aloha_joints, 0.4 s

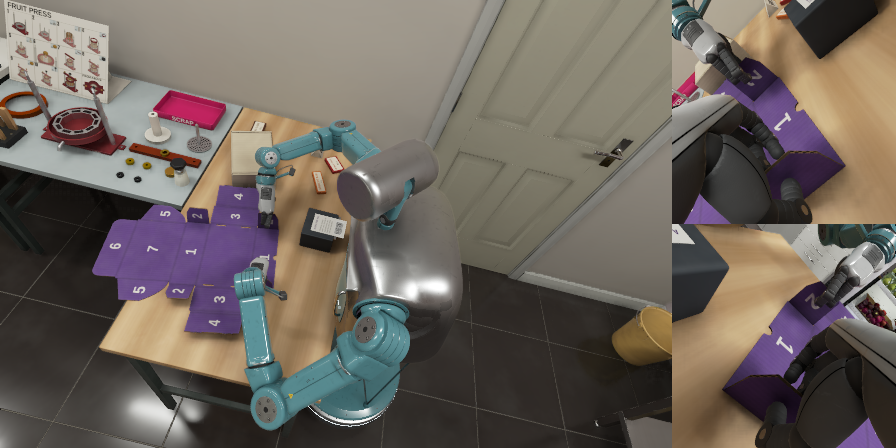R joints 59 67 -59 109 109 -67 -66, 414 -244 44, -1 6 -100, -10 99 6, 13, tips 17 27 106, 17 67 108, 6 43 74. L joints 49 23 -53 118 60 -77 -14, 390 -9 45, 1 -5 -100, -9 99 -5, 13, tips 17 -27 106, 17 -67 108, 6 -43 74. Torso joints 225. Base. Camera 283 551 1070, -8 -63 -77, -98 -8 16
[0.863, 0.409, -0.933, 2.060, 1.039, -1.351, -0.251, 0.13, 0.017, -0.027, 0.106, 0.017, -0.067, 0.108, 0.006, -0.043, 0.074, 1.025, 1.161, -1.023, 1.897, 1.900, -1.174, -1.154, 0.13, 0.017, 0.027, 0.106, 0.017, 0.067, 0.108, 0.006, 0.043, 0.074, 0.225, 0.000, 0.000, 0.000]

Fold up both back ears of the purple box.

[0.862, 0.410, -0.933, 2.060, 1.039, -1.349, -0.252, 0.06, 0.018, -0.032, 0.106, 0.018, -0.062, 0.108, 0.006, -0.043, 0.074, 1.023, 1.161, -1.023, 1.897, 1.898, -1.173, -1.154, 0.06, 0.017, 0.032, 0.106, 0.017, 0.062, 0.108, 0.006, 0.043, 0.075, 0.226, 0.000, 0.000, 0.000]
